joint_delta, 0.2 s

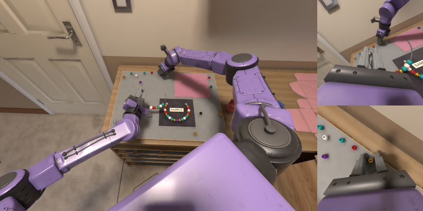R joints 73 52 81 62 81 40 -11, 668 -416 835, 50 9 -86, 18 -98 0, 30. L joints 58 12 84 97 -43 53 46, 494 -193 972, 72 -68 -14, -63 -56 -54, 13. Torso joints 804. Base. Head -32 58. Camera 108 -37 1505, 44 -28 -85, -54 -84 0

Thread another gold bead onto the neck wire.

R492494501490505491498500 L500500500501499500500487
